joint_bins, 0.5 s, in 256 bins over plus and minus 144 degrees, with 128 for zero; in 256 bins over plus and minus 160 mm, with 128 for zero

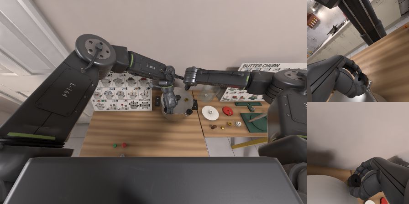R joints 83 44 -106 102 42 -78 107, 556 -225 164, 0 0 -100, 81 -58 0, 26, tips 13 21 104, 20 60 105, 5 59 105, -8 36 47, -19 35 43. L joints 96 -4 -128 73 -28 65 66, 394 -78 166, 0 0 -100, 95 32 0, 26, tips 12 -21 104, 20 -60 105, 5 -59 105, -8 -36 47, -19 -35 43. Torso joints 873. Base. Head 0 58. Camera 124 -2 678, 53 0 -85, 0 -100 0

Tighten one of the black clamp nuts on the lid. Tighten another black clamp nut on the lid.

131 133 123 131 126 145 112 95 126 119 130 129 134 129 128 132 129 128 128 128 128 128 128 129 135 129 137 126 113 145 95 128 137 130 128 121 129 128 122 130 128 128 128 128 128 128 130 128 128 128 128 128
